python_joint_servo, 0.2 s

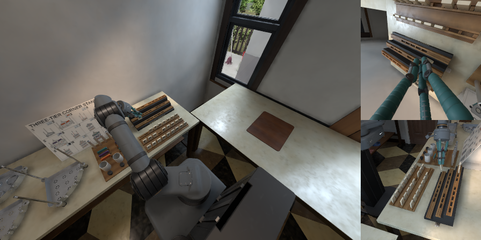R joints -51 53 63 57 -60 70 -55, 682 -54 149, 11 -56 -82, -80 44 -41, 10. Torso joints 779. Base. Camera -1 118 829, 49 -42 -76, -65 -76 0
arm.servo_j([-0.896, 0.916, 1.101, 0.986, -1.043, 1.217, -0.959])
arm.gripper.move(0.010)
torso.move(0.779)
base.move(0.000, 0.000, 0.000)

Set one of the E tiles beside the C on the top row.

arm.servo_j([-0.754, 0.804, 1.114, 0.873, -1.004, 1.221, -1.020])
arm.gripper.move(0.008)
